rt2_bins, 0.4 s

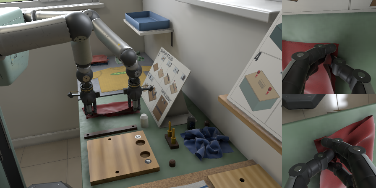R 371 91 26, -4 23 -97, -2 97 23, 0, tips 0 0 143, 23 -4 144, 0 11 151, -23 -5 144. L 599 93 25, -3 22 -98, 3 -98 -22, 0, tips 0 4 144, 23 2 145, 0 -11 150, -23 -26 147. Base. Camera 561 -1077 662, 6 90 -43, 99 -9 -6

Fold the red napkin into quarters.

0 129 124 130 128 128 128 149 128 93 132 128 156 130 128 161 130 128 159 130 129 124 130 128 128 128 193 128 140 127 128 117 128 128 116 128 128 120 128 128 128 128
